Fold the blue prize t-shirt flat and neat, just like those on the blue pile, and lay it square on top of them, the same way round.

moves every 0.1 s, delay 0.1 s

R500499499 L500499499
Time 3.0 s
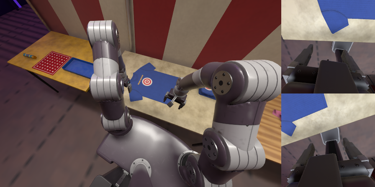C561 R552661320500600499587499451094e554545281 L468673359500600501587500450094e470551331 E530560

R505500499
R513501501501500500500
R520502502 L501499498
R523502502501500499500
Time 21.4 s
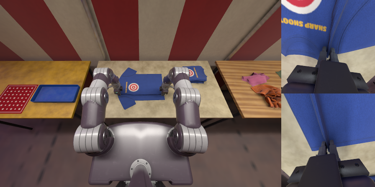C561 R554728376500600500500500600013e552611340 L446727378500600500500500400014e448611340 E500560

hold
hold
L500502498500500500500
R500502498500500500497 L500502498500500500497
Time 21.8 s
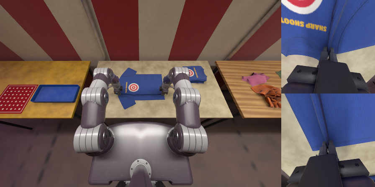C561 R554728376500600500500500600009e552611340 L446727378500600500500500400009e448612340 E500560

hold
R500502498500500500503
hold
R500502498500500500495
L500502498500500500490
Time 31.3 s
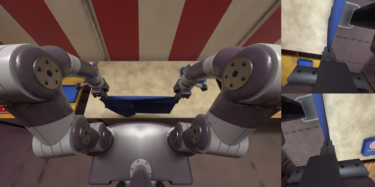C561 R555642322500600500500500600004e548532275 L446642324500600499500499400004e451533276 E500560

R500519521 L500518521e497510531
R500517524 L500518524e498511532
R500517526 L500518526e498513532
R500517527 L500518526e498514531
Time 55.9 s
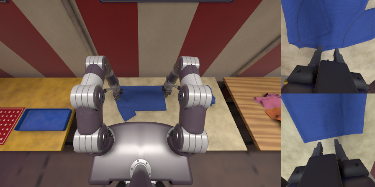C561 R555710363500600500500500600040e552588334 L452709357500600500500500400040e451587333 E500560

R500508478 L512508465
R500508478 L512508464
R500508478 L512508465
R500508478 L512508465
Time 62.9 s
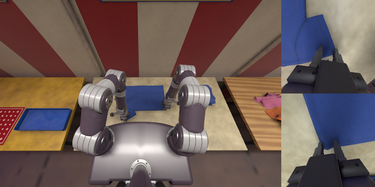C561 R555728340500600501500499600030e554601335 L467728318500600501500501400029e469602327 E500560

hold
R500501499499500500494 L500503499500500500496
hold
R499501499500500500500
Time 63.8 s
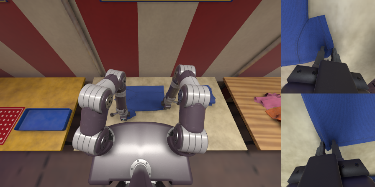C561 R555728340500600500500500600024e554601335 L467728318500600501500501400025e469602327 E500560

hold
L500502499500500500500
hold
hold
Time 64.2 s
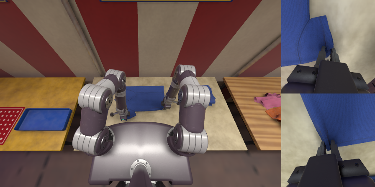C561 R555728340500600501500499600020e554601335 L467728318500600500500500400019e469602327 E500560

R500502499500500500495 L500503498500500500495
hold
hold
hold
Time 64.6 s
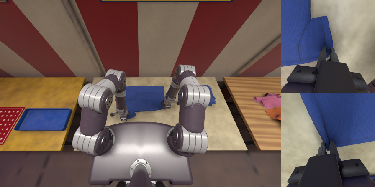C561 R555728340500600501500499600015e554601335 L467728318500600501500501400015e469602327 E500560

R500501499499500500495 L499503499499500500495
hold
hold
hold
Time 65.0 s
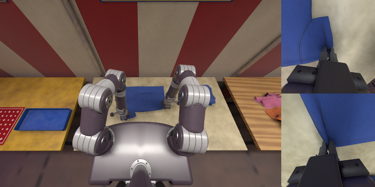C561 R555728340500600500500500600010e554601335 L466728318500600500500500400010e468602327 E500560

R499502499500500500496 L500503499500500501496
hold
hold
hold
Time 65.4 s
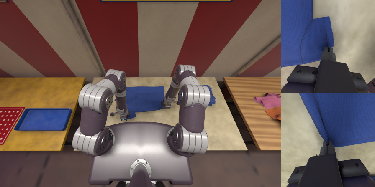C561 R555728340500600500500500600005e554601335 L467728318500600500500500400004e469602327 E500560

hold
hold
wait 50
R500499499 L499497499
R500497499 L499491499
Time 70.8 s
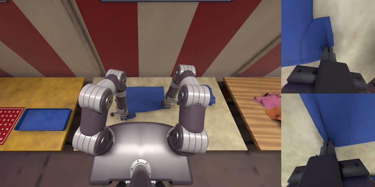C561 R555728340500600500500500600005e554601335 L467728318500600500500500400004e469602327 E500560

R500495499 L500486501
R499494499 L500483502
R499494500 L500482503
R500494501 L500481506
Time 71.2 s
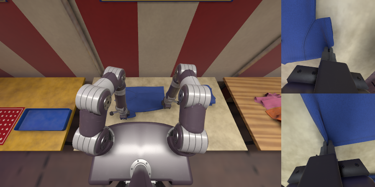C561 R555726340500600500500500600005e554599334 L466722318500600500500500400003e469596326 E500560

R500493502 L500480509
R500493503 L499479512
R500493504e499495496 L500478516
R500493504e499495494 L500479518
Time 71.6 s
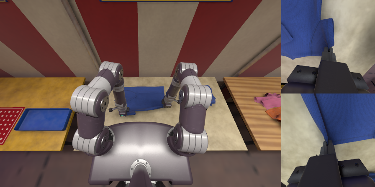C561 R555724341500600500500500600005e554597334 L466713323500600500500500400003e467588325 E500560

R499493505e499496494 L500480521
R499493506e499497497 L499481524
R499494507e500497500 L500483528e494488500
R500495508 L500486530e495491499
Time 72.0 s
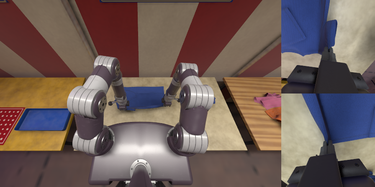C561 R555722344500600500500500600005e554596332 L466706332500600500500500400003e465580325 E500560

R500496508 L500489532500500500500e495495502
R500495509 L500490533e496497506
R500497509 L500494532
R500498508 L499496533501500500500
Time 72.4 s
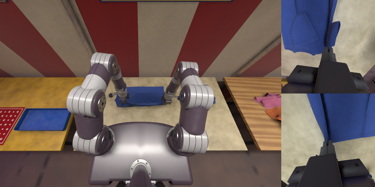C561 R555720347500600500500500600005e553594332 L467701344500600500500500400003e463577325 E500560

R500498507 L499500532
R500499508 L500502531
R500500507 L500505529
R500501507 L500506527
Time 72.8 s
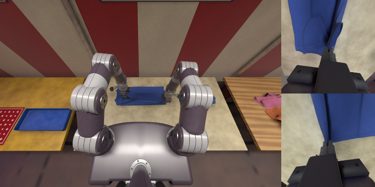C561 R555720351500600500500500600005e553594333 L467701360500600500500500400003e462580329 E500560

R499501506 L500508523
R499501505 L500508521
R500502503 L500509518
R500502503 L500509515
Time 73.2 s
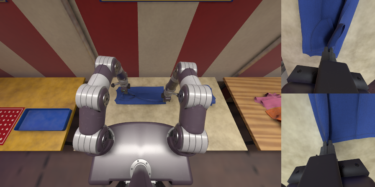C561 R555720354500600500500500600005e553596333 L467705369500600500500500400003e462587333 E500560

R500501503 L500508512
R500501502 L499507509
L499504504
hold
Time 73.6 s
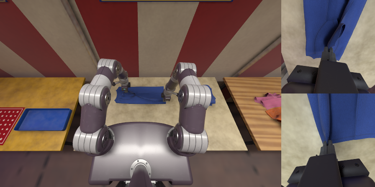C561 R555721355500600500500500600005e553597334 L466708374500600500500500400003e461593335 E500560

R500499499 L500499499
hold
hold
hold
R499500501 L499505504
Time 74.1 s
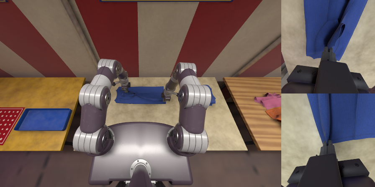C561 R555721355500600500500500600005e553597334 L466708375500600500500500400003e461593335 E500560

R500502502 L499510509
R500503503 L499514511
R500503503 L499514510
R500503503 L499514508
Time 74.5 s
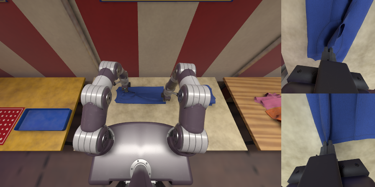C561 R555722356500600500500500600005e553598334 L466712378500600500500500400003e461598337 E500560

R500503502 L499514507
R500503501 L499514505
R499503501 L498514504
R499503501 L498513503
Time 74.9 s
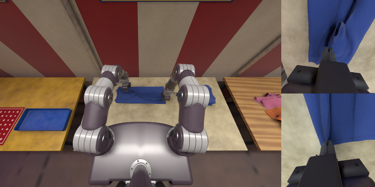C561 R555724357500600500500500600005e553600335 L466718381500600500500500400003e461606338 E500560

R500503500 L499512501
R500502500 L499510499
R500501500 L499506499
L499502499
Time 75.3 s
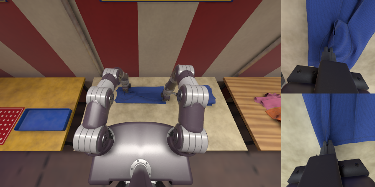C561 R555726358500600500500500600005e553602335 L466723382500600500500500400003e461612338 E500560

hold
L499500499
hold
R500500499500500500511 L500500499500500500511
R500499499 L500499499
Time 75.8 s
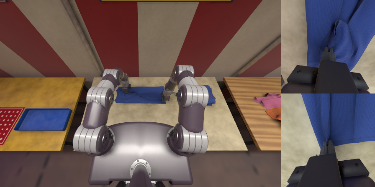C561 R555726358500600500500500600005e553602335 L465725382500600500500500400003e460613338 E500560

hold
hold
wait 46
R500499499500500500515 L500499499500500500515
L500498499
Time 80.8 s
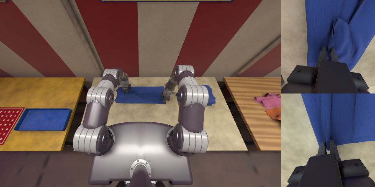C561 R555726358500600500500500600016e553602335 L465725382500600500500500400014e460613338 E500560

R500498499500500500522 L500497499500500500526
R499496499 L499496499
R499494499501500500508 L499495499500500500508
R500491499 L500491499
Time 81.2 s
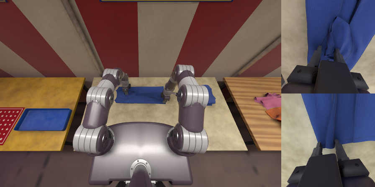C561 R555725358500600500500500600043e553602335 L465724382500600500500500400042e460612338 E500560

R501488499500500500500 L500487499
R502483499 L497483499
R504478499 L494479499
R506474499 L490474499
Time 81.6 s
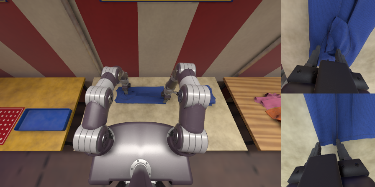C561 R555722358500600500500500600051e553597334 L465720382500600500500500400050e460608338 E500560

R508471499 L489471499
R508472499 L489471499
R507476499 L491476498
R504485499 L494485499
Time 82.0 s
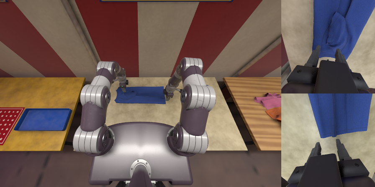C561 R558709358500600500500500600051e555587331 L461708382500600501500501400050e458597337 E500560

hold
hold
hold
L503503498500500500505
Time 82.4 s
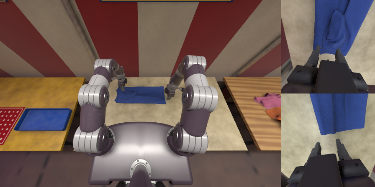C561 R559706358500600500500500600051e556584331 L459705382500600500500500400050e457594337 E500560

L507507497
L511511497
L512514497
L512516497
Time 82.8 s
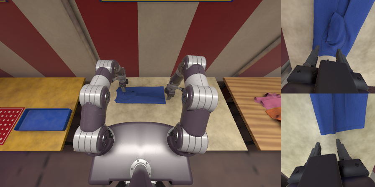C561 R559706358500600500500500600051e556584331 L462708382500600500500500400055e458597337 E500560

L510518497
L508519497
L506520498
L505520499
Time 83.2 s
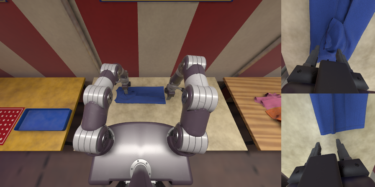C561 R559706358500600500500500600051e556584330 L466715381500600500500500400055e461604338 E500560

L503518499
L501516499
L500512499
L500506499
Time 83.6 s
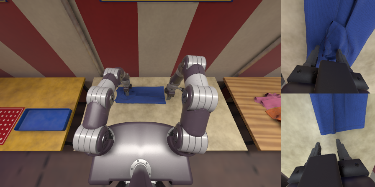C561 R559706358500600500500500600051e556584330 L468724381500600500500500400055e462611338 E500560

L500501499
hold
hold
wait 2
L500499502
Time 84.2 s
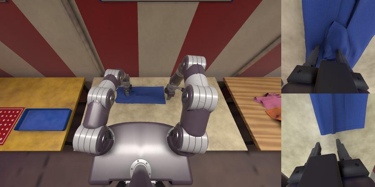C561 R559706358500600500500500600051e556584330 L468725381500600500500500400055e462613338 E500560

L500499505
L499499508
L499499509
L500499509
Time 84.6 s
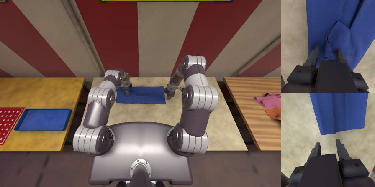C561 R559706358500600500500500600051e556584330 L468725383500600500500500400055e462615338 E500560

L500499509
L500500508
L500499508
hold
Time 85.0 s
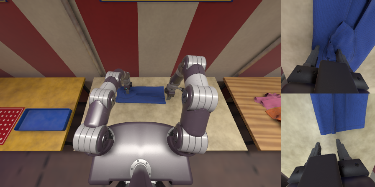C561 R559706358500600500500500600051e556584330 L468726387500600500500500400055e462618338 E500560

hold
hold
L499498501
L499498503
L500498505
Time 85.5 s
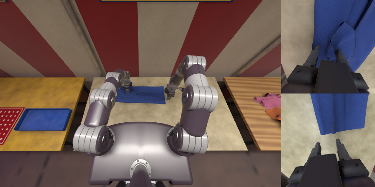C561 R559706358500600500500500600051e556584330 L468725388500600500500500400055e462620339 E500560

L500498505
L500498505
L500498504
L500498504
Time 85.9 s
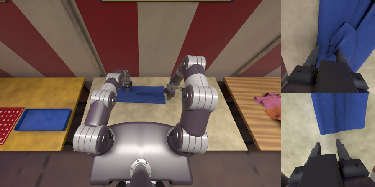C561 R559706358500600500500500600051e556584330 L468725391500600500500500400055e462622339 E500560

L499498504
hold
hold
hold
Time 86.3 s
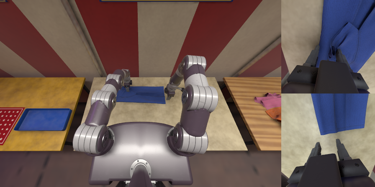C561 R559706358500600500500500600051e556584330 L468725393500600500500500400055e461624339 E500560

hold
hold
hold
L500498498
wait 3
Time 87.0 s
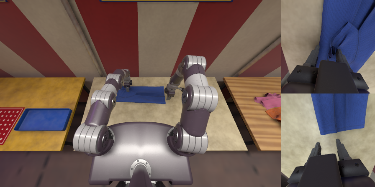C561 R559706358500600500500500600051e556584330 L468724393500600500500500400055e461623339 E500560

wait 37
L500497502502500500500
L500496505504500500500
L500495507506500500500
L499494508507500500500
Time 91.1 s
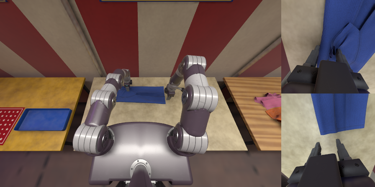C561 R559706358500600500500500600051e556584330 L468724394500600503500503400055e462622339 E500560

L499494509508500500500
L499496509508500500500
L500497509507500500500
L500498509507500500500
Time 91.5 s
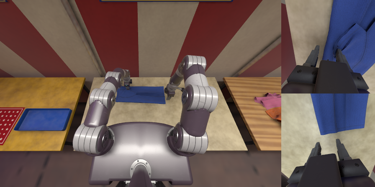C561 R559706358500600500500500600051e556584330 L468722397500599512500512401055e462619339 E500560

L500499509506500500500
L499499508505500500500
L499499507504500500500
L500498504503500500500
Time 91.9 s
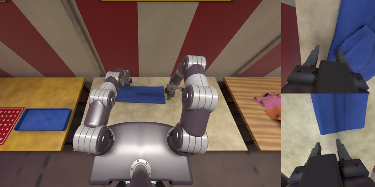C561 R559706358500600500500500600051e556584330 L468722402500598521500521402055e462619338 E500560

L500494502502500500500
L500489500
L499483497499500500500
L499478493498500500500
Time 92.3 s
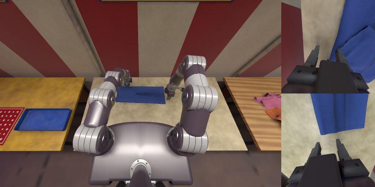C561 R559706358500600500500500600051e556584330 L468720404500597524500524403055e462617338 E500560

L500473489497500500500
L500473485496500500500
L500482489
L500493494498500500500
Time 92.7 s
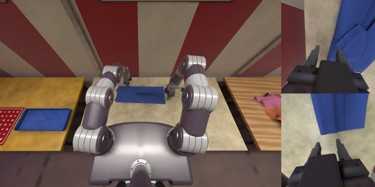C561 R559706358500600500500500600051e556584330 L468712401500598522500522402055e462605338 E500560

hold
hold
L499499499
hold
